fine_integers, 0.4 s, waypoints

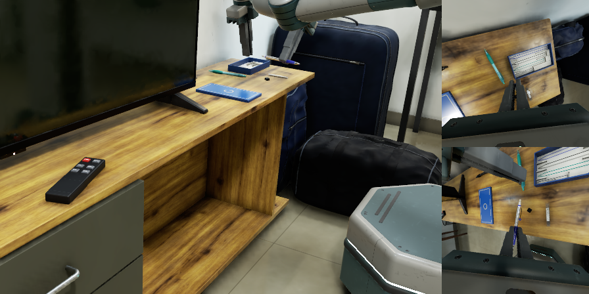R 596 -60 82, 10 54 -84, -15 -82 -55, 9. L 734 -70 82, -4 -27 -96, -12 -95 27, 6. Base. Camera -54 1576 453, 43 -82 -37, -87 -48 6
59622,-5985,8195,-25557,2314,-696,921,73401,-6963,8240,28616,-1837,-302,590,0,0,0

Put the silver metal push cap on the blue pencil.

59626,-5984,8197,-25559,2316,-697,0,70525,-7216,8368,28387,-2527,-279,0,-11,-13,0
